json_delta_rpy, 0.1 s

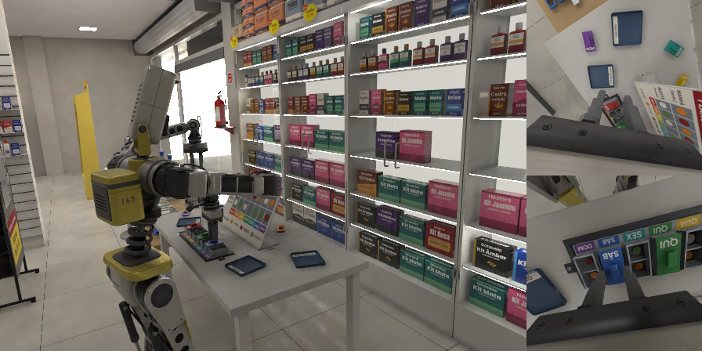R 266 -68 59, 0 0 -100, 26 96 0, 32. L 461 300 282, 0 0 -100, 58 -82 0, 32. Base. Camera -534 -1210 589, 68 71 -20, 71 -70 -5

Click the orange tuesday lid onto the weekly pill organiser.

{"right": {"position": {"x": 0.0, "y": 0.0, "z": 5.6}}}
